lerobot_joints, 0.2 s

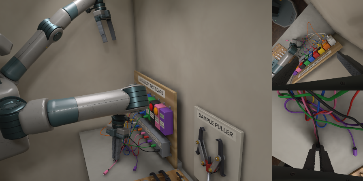R joints 96 30 -119 106 -81 70 59, 515 -157 887, -21 -5 -98, 20 -98 1, 13. L joints 137 -16 136 27 57 111 126, 698 88 1486, 13 -19 -97, 82 57 0, 128. Torso joints 752. Base. Camera -49 -1100 1572, 59 76 -28, 78 -62 -6
{"right_j1.pos": 96.1, "right_j2.pos": 29.7, "right_j3.pos": -118.9, "right_j4.pos": 105.9, "right_j5.pos": -80.7, "right_j6.pos": 69.8, "right_j7.pos": 59.4, "right_grip.pos": 10, "left_j1.pos": 137.3, "left_j2.pos": -16.0, "left_j3.pos": 135.5, "left_j4.pos": 26.6, "left_j5.pos": 57.1, "left_j6.pos": 110.9, "left_j7.pos": 126.5, "left_grip.pos": 100, "t1.pos": 751.9, "forward.pos": 0.0, "left.pos": 0.0, "turn_left.pos": 0.0}

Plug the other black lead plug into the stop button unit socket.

{"right_j1.pos": 96.4, "right_j2.pos": 29.8, "right_j3.pos": -118.7, "right_j4.pos": 106.0, "right_j5.pos": -80.3, "right_j6.pos": 70.1, "right_j7.pos": 59.3, "right_grip.pos": 0, "left_j1.pos": 137.3, "left_j2.pos": -16.0, "left_j3.pos": 135.5, "left_j4.pos": 26.6, "left_j5.pos": 57.1, "left_j6.pos": 110.9, "left_j7.pos": 126.5, "left_grip.pos": 100, "t1.pos": 752.0, "forward.pos": 0.1, "left.pos": 0.0, "turn_left.pos": 0.0}
